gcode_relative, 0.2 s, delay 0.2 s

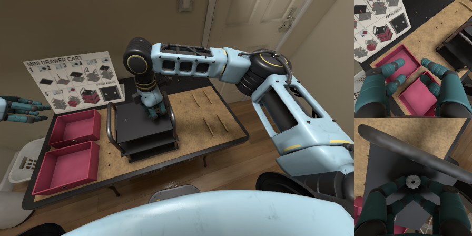R 421 22 230, 0 0 -100, -88 -48 0, 22, tips 18 -18 131, 19 20 131, -19 6 127, -19 -6 127. L 469 409 278, 47 -33 -82, -58 -82 0, 30, tips 19 22 131, 19 -24 131, -19 -23 131, -19 22 131. Base. Camera 124 -12 600, 56 -11 -82, -19 -98 0

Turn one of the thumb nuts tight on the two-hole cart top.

T1 G91 G1 X6.0 Y-1.5 Z-0.1 A0.0 B0.0 C-19.6 S7.4
T1 M100 (thumb) -0.1 -3.4 0.3
T1 M100 (index) 0.0 3.3 1.1
T1 M100 (middle) 0.0 3.3 0.8
T1 M100 (ring) 0.0 -3.3 0.8
T2 G91 G1 X0.0 Y0.0 Z0.0 A0.0 B0.0 C0.0 S29.7
